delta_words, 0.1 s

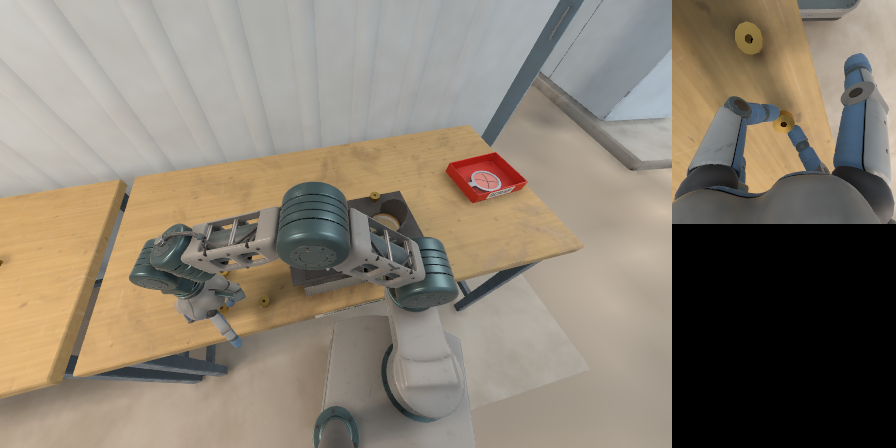R -299 640 177, 0 100 0, -80 0 -60, 23, tips 0 -21 156, 103 0 154, 0 21 157, -104 0 153. Base. Head 8 55. Camera 686, 0 82 57, 100 0 0

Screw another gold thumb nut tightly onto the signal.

R right 25 up 46 away 7 cw 1 close 15t500510496i498500501m500484492r505500502 B500500500 E500500
